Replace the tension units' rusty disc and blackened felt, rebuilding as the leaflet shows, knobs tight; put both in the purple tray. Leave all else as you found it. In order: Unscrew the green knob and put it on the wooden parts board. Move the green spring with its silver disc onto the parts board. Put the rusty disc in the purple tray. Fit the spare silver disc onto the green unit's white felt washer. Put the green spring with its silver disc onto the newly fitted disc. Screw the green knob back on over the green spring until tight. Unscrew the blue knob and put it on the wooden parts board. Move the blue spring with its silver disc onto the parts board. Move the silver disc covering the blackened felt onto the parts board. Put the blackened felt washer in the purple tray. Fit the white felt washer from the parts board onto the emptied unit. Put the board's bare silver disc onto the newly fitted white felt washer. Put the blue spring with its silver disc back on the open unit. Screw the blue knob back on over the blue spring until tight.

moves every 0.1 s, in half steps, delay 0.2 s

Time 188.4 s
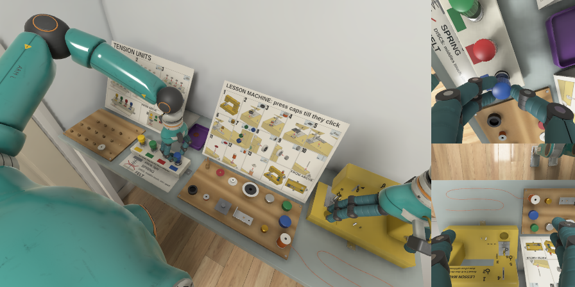C549 R586602284500600500411500545126t500425646i512574647m488574647e572561213 L476645362501600500574499567017t500517645i512484646m488483646e408554375

L497496500500390500500e508478489
L498496499500390500500
L498498499500390500500
L500498500500394500500
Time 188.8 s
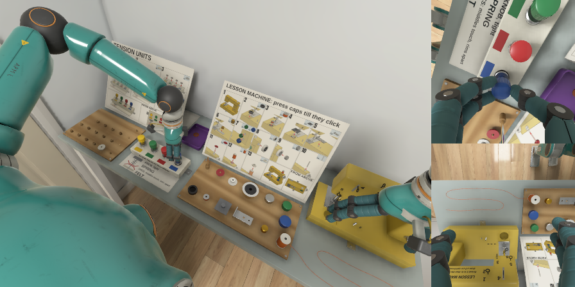C549 R586602284500600500411500545126t500425646i512574647m488574647e572561213 L475644362500600500501500600017t500517644i512484646m488483646e410549373

L498500499500418500500
L498498499500444500500
L500498500500472500500
hold
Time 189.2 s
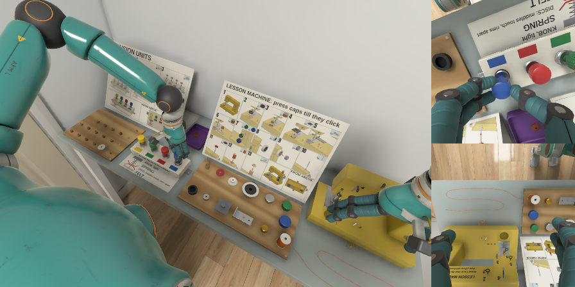C549 R586602284500600500411500545126t500425646i512574647m488574647e572561213 L475644362500600500433500574017t500517644i512484646m488483646e412546371

L500500500
hold
L500498500
L500490500
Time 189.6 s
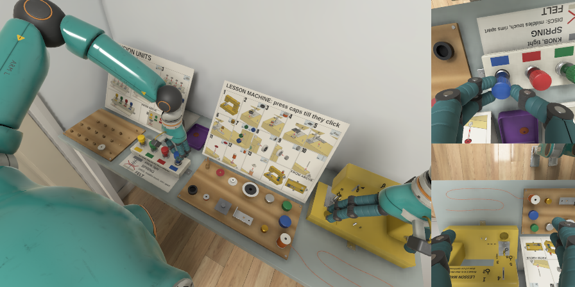C549 R586602284500600500411500545126t500425646i512574647m488574647e572561213 L475644362500600500424500565017t500517644i512484646m488483646e412545370

L500482500
L494478505500504500500
L485478511499510502500
L468480524499516502500t500489496i500509497
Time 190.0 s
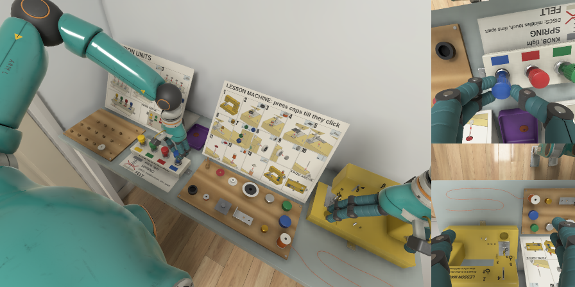C549 R586602284500600500411500545126t500425646i512574647m488574647e572561213 L475642362501600501425500566017t500517644i512484646m488483646e411544370

L450486538500520500500e443494503
L435492552500520500500
L425494559500520500500
L419500565500520500500
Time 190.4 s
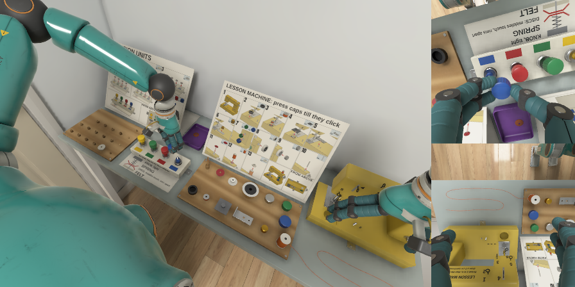C549 R586602284500600500411500545126t500425646i512574647m488574647e572561213 L468638367500600500432500573017t500517645i512484646m488483646e402543370

L419504565500520500500
L420506563500520500500
L420508563500520500500
L420512563502520501500e443516491
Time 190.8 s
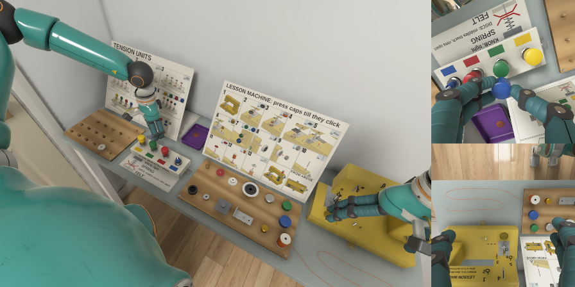C549 R586602284500600500411500545126t500425646i512574647m488574647e572561213 L452637381501600500444500583017t500517645i512484646m488483646e384546371

L422516564502520501500
L423522563500520500500
L422530560499520502500
L430538556502520501500
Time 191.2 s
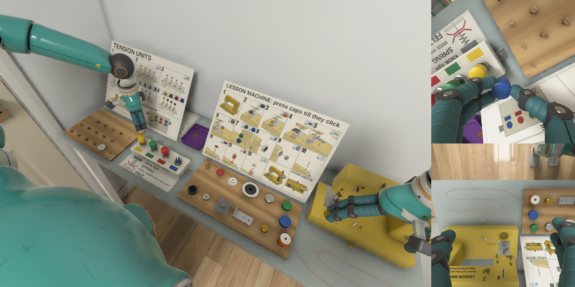C549 R586602284500600500411500545126t500425646i512574647m488574647e572561213 L435640395501600500457500590017t500517645i512484646m488483646e370550369

L442544547502520501500
L459546532502520501500
L475544521502518501500
L489536512500514500500e505512506
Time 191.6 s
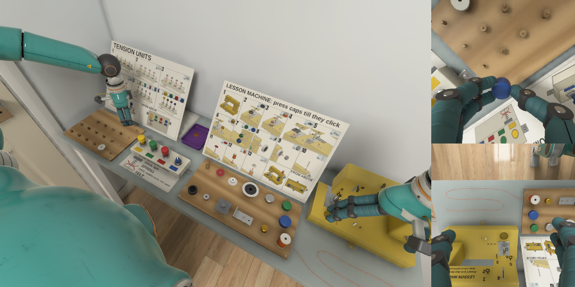C549 R586602284500600500411500545126t500425646i512574647m488574647e572561213 L419648406500600500471500596017t500517645i512484646m488483646e363557369

L498524503500510500500e508506506
L500512500e502502501
L501504498501502498500e500500500
hold
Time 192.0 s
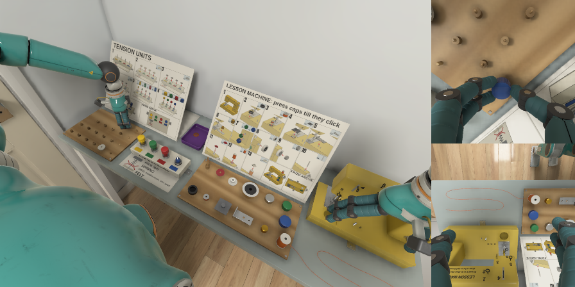C549 R586602284500600500411500545126t500425646i512574647m488574647e572561213 L416655409500600499481501598017t500517645i512484646m488483646e364560370

L500498500
hold
hold
L500504500m500510496
L500508500
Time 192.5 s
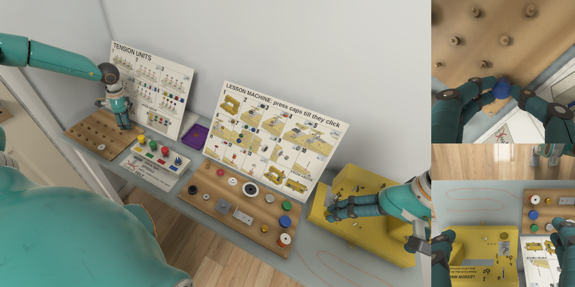C549 R586602284500600500411500545126t500425646i512574647m488574647e572561213 L416656409501600500483500598017t500517645i512484646m488483646e364560370

L500510500
L500510500
hold
hold
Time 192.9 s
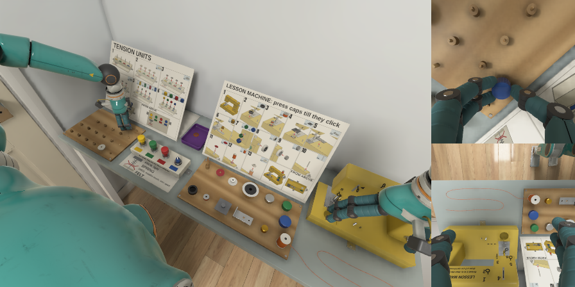C549 R586602284500600500411500545126t500425646i512574647m488574647e572561213 L416657409501600500483500598017t500517645i512484646m488483646e364560370

hold
Lt500495499i500504499m500505499
L500498500t500499500i500501500m500501500
Lt500501500i500498500m500498500
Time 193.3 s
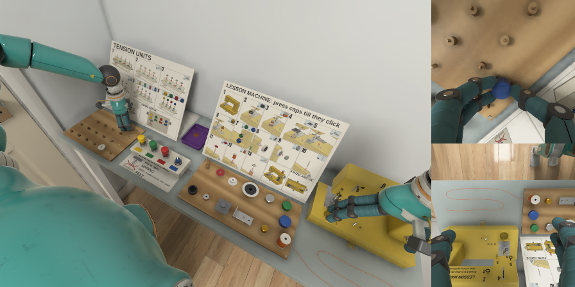C549 R586602284500600500411500545126t500425646i512574647m488574647e572561213 L416658409501600500483500598017t500517645i512484646m488483646e364561370

L500496500t500502500i500497500m500497500
L500486500t500502500i500497500
L500478500m500498500
L500474500t500501500i500498500
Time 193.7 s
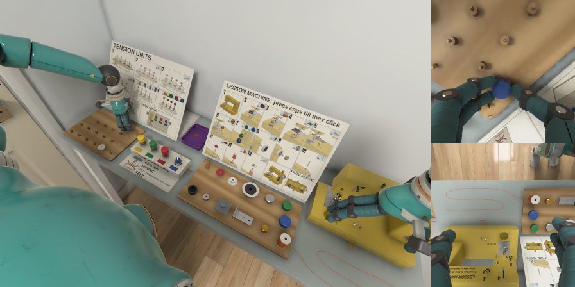C549 R586602284500600500411500545126t500425646i512574647m488574647e572561213 L416658409501600500483500598021t500519645i512482646m488481646e364560370

L500474500t500502500m500499500
L502484501i500498500m500499500
L500496500
Lt500501500m500499500
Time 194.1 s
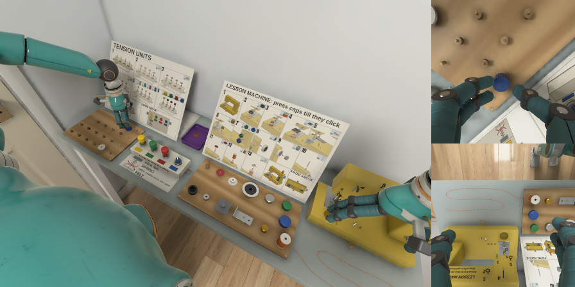C549 R586602284500600500411500545126t500425646i512574647m488574647e572561213 L416653409501600500483500598024t500521645i512480647m488480646e363559369

hold
Lt500501500
Lt500508502i500493502m500492502
Lt500524505i500476504m500477504
Lt500539503i500461503m500459503
Lt500542498i500461499m500458499
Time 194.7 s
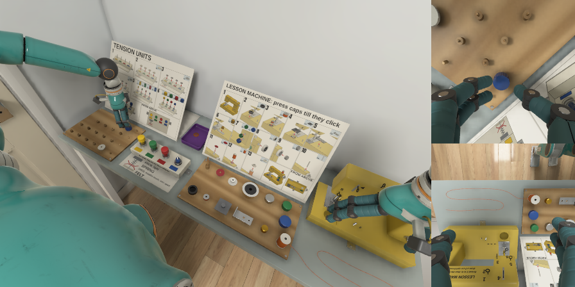C549 R586602284500600500411500545126t500425646i512574647m488574647e572561213 L416652409501600500483500598028t500523646i512478647m488478646e363558369

Lt500528496i500471496
Lt500516496i500483496m500485496
Lt500507498
hold
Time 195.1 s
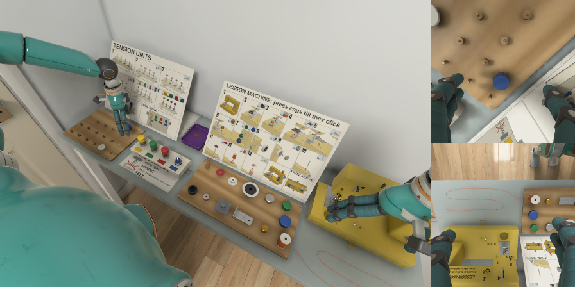C549 R586602284500600500411500545126t500425646i512574647m488574647e572561213 L416652409501600500483500598119t500569648i512434649m488432649e363558369

L500498500t500496499i500503499m500503499
L503484500t500488500i500512500m500511500
L506468495t500489500m500511500
L517456487t500490499i500510499m500511499
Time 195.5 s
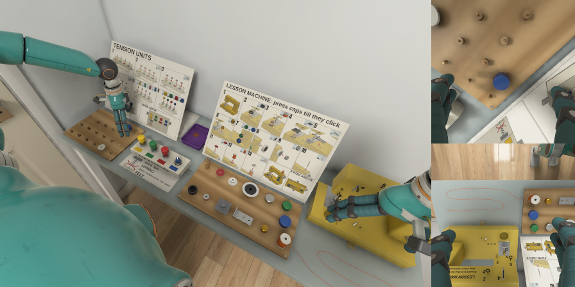C549 R586602284500600500411500545126t500425646i512574647m488574647e572561213 L416652409501600500483500598126t500574646i512427647m488428647e363558369

L528454478t500493499i500510499m500510499
L537460470t500494500i500511500m500511500
L543468464t500494500i500512500m500512500e519480501
L547476462t500493500i500512498m500512497e525478503
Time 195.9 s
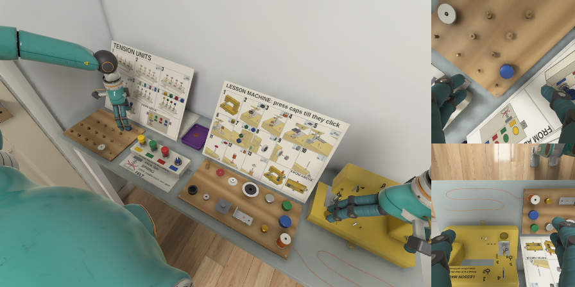C549 R586602284500600500411500545126t500425646i512574647m488574647e572561213 L419643407501600500482500598101t500560645i512442647m488443647e362555367

L551482460t500492500i500512494m500512493
L552488459t500492500i500513487m500513486
L551492460t500492498i500512486m500512487
L549496459t500491494i500511490m500511491
